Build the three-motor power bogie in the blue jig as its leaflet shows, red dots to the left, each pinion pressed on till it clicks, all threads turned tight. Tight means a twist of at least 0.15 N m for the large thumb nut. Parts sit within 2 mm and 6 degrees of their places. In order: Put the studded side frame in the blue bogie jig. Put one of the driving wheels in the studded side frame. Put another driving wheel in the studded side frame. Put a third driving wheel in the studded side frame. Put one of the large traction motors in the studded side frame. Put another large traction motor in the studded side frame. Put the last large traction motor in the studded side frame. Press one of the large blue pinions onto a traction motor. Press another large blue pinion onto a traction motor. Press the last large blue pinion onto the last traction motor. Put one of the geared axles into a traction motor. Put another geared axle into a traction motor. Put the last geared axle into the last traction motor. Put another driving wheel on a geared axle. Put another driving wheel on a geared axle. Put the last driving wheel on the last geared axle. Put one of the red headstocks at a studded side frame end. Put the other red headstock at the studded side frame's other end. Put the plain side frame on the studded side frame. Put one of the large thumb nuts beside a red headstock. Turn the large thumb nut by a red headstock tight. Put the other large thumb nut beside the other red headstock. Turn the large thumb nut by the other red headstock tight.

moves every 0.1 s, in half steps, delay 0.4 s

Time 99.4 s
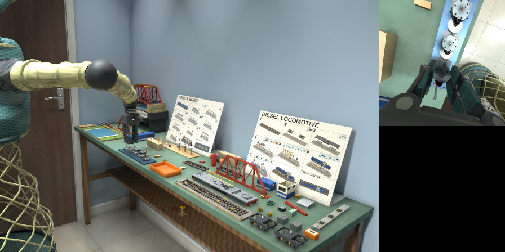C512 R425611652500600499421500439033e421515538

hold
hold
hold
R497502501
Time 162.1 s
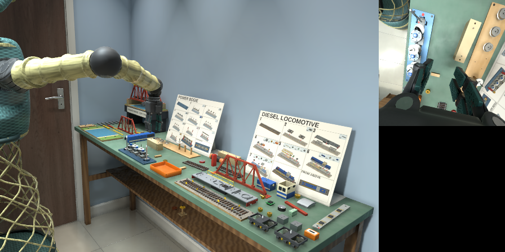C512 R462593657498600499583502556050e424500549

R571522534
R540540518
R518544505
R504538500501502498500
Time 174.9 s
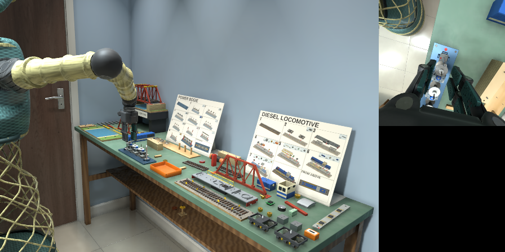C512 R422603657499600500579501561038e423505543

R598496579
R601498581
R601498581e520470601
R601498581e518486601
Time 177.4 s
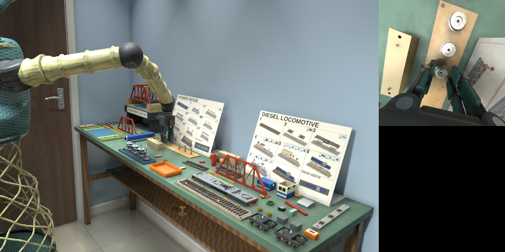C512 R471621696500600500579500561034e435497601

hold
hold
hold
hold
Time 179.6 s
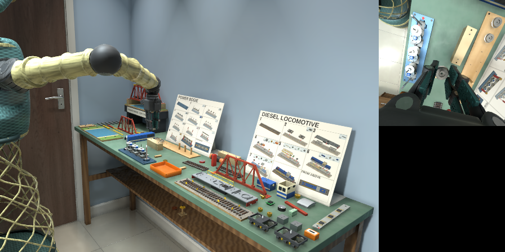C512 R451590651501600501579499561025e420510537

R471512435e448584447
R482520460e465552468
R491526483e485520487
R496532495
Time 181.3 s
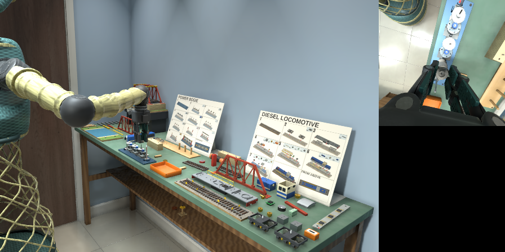C512 R442601630500600500579500561025e404546516

R497508501
R497508501
R497510501
R500510500
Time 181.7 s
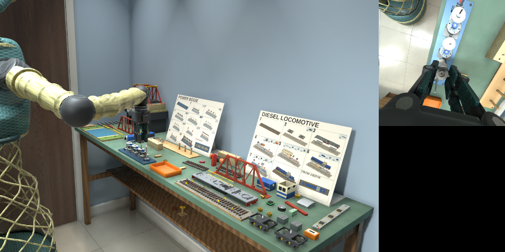C512 R442602630500600500579500561025e404546516

R500510500
R499510502
R497510501
R497508501
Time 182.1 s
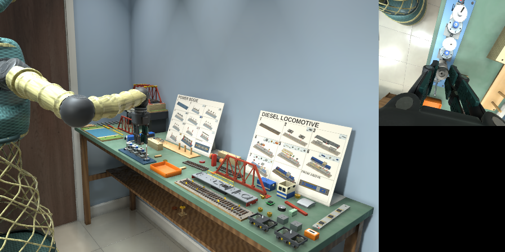C512 R442604630500600499579500561025e404546516

R500506500
R500504500
hold
hold
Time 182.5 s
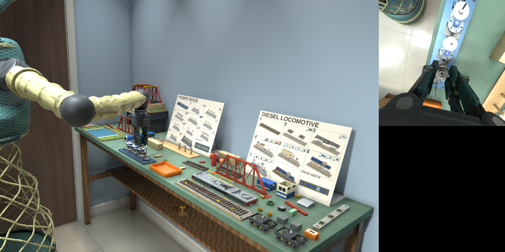C512 R442607630500600500579500561025e404546516

R500500500
hold
hold
hold
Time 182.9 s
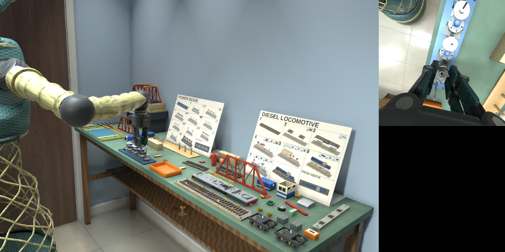C512 R442607630500600500579500561025e404546516

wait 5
R499500502500500500510
R499500502500500500509
hold
R498498499
R498492499
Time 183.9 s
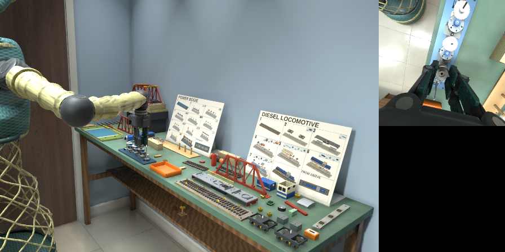C512 R442607630500600500579500561025e404546516

R497480501
R500462504500498500515
R501442510
R503436523
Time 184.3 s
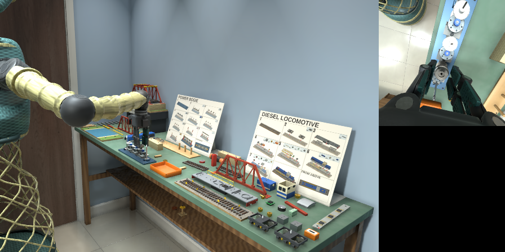C512 R442607630500600500579500561035e403546516

R512458548
R519484571500498500500
R521494579500496500500
R520496578500496500500
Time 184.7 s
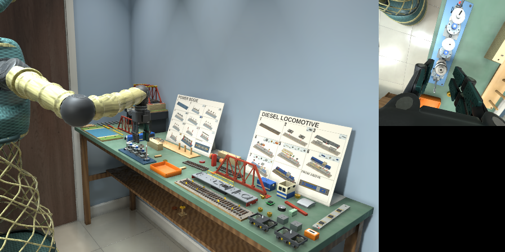C512 R443595633500600500579500562050e406543518

R519496575501496498500e545382586
R520498581501496498500
R524498590502496501500
R525500597502494501500
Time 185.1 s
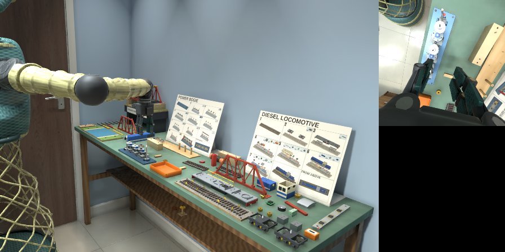C512 R447593649500600499577501564050e418517533

R528500608503494499500
R533498620503494499500
R534500626501494498500
R532502625501492498500
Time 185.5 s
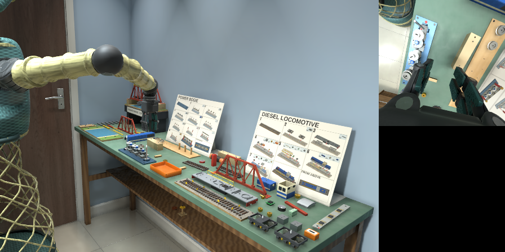C512 R451593665500600499575501566050e427495557

R528514608
R523530585503498499500
R513560549503498499500
R506582522
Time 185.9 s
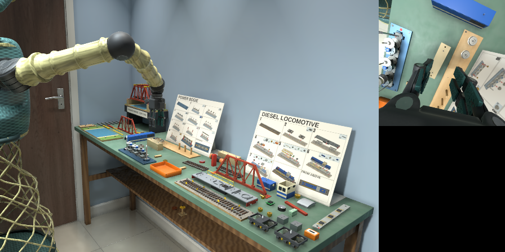C512 R459593694500600499571501570050e431486588

R501576505
R500554500
R499526497
R498508499
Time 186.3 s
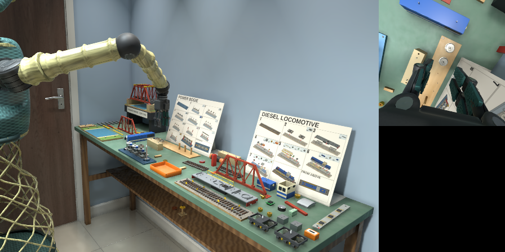C512 R462603706499600499570501571050e433490605

hold
hold
hold
R500518500500500500484
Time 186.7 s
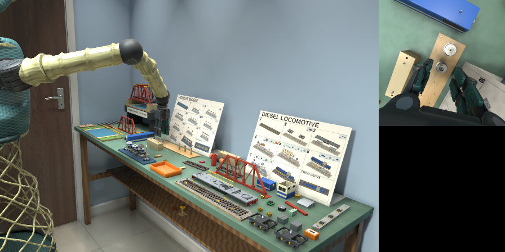C512 R462613707500600500570500571050e434493607

R500536500
R499540502
R499530502
R498514499
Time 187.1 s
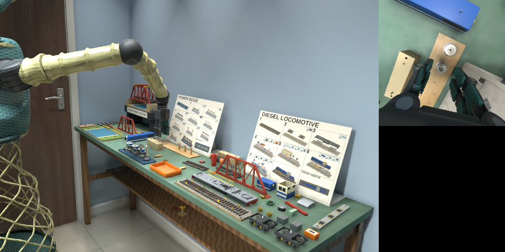C512 R462614707500600500570500571045e434494607

R498504499
hold
hold
R498500499500500500485
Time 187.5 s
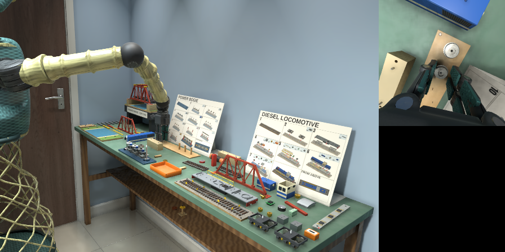C512 R463621707500600500570500571034e434497610

hold
hold
hold
hold
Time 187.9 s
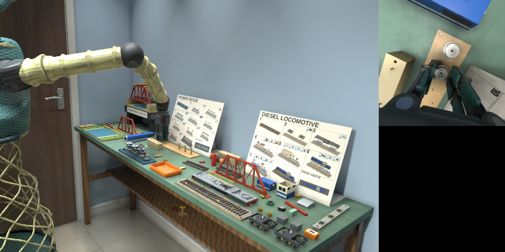C512 R462621707500600500570500571030e434497610

hold
R499480502498500499490
R499458502
R499424502
R497396498
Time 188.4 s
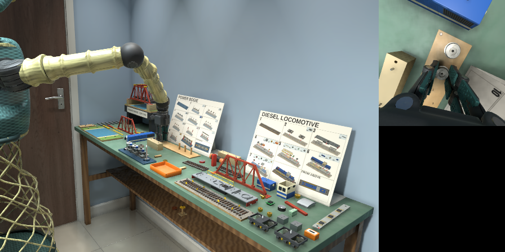C512 R462621707500600500570500571025e434497610

R493388489500500500500
R484400472
R471434442500502500500
R457466413499506502500
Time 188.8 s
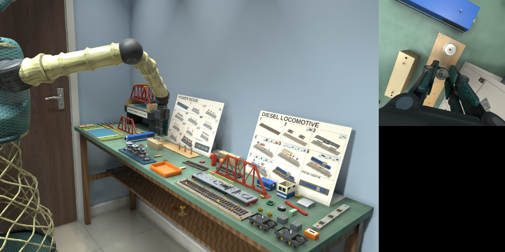C512 R462606707500600500570500571025e433490605

R449488392499508502500
R444496385499506502500
R440500383499506502500
R441502386497508501500
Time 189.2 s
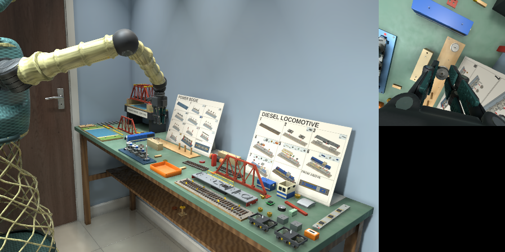C512 R455591692501600501572499569025e431483587

R448502398497508501500
R456502412497506501500e471584389
R460502422496504502500
R464504431499504502500
